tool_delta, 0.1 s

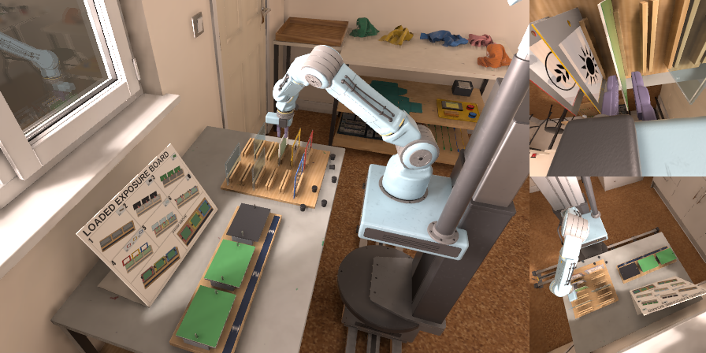R 73 808 1214, 0 100 0, -96 0 29, 18. Base. Camera 1665, -1 65 76, 100 1 0

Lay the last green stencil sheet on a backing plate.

R500501506500500500500 B500500500
